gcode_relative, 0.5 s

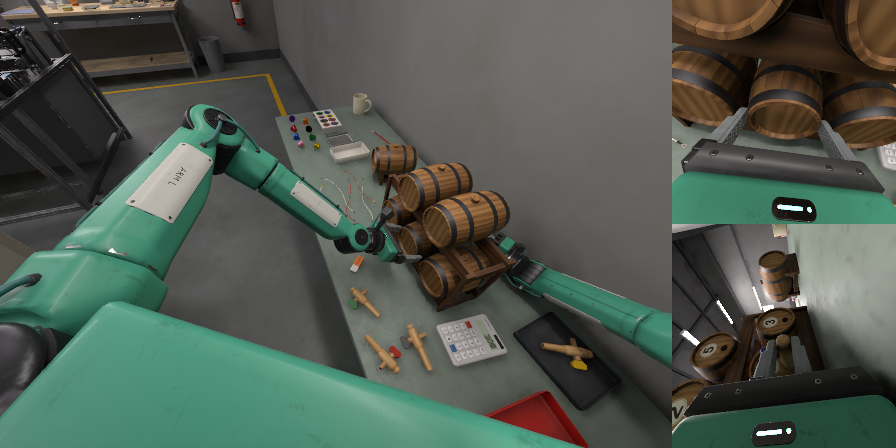R 708 -263 65, 55 83 3, 3 2 -100, 22. L 590 -74 95, 50 -73 -48, -83 -56 -1, 104. Base. Camera 130 19 681, 62 17 -77, 26 -96 0

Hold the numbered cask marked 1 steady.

T1 G91 G1 X-0.5 Y-1.9 Z0.0 A0.0 B0.0 C-0.1 S37.1
T2 G91 G1 X-0.4 Y-0.3 Z0.1 A0.0 B0.0 C0.0 S110.0
